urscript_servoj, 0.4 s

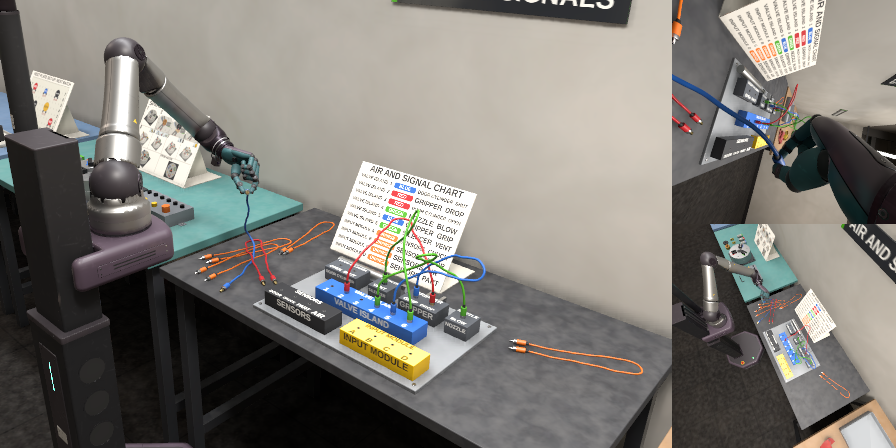R joints -49 46 -29 95 -39 74 64, 468 25 1067, -52 -65 -56, 78 -62 0, 1, tips 16 36 124, 16 59 125, 6 45 63, -10 43 56, -22 42 51. Torso joints 781. Base. Camera -658 -1324 1726, 68 61 -40, 67 -74 2
servoj([-0.8525, 0.8081, -0.5077, 1.6558, -0.6812, 1.2938, 1.1099])
rq_move(253)
set_thumb([0.016, 0.036, 0.124])
set_index([0.016, 0.059, 0.125])
set_middle([0.006, 0.045, 0.063])
set_ring([-0.010, 0.043, 0.056])
set_little([-0.022, 0.042, 0.051])
set_torso([0.781])
set_base([0.000, 0.000, 0.0000])

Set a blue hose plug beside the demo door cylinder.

servoj([-0.8798, 0.7231, -0.5427, 1.5010, -0.8124, 1.5319, 0.8095])
rq_move(255)
set_thumb([0.020, 0.068, 0.109])
set_index([0.022, 0.029, 0.110])
set_little([-0.021, 0.042, 0.051])
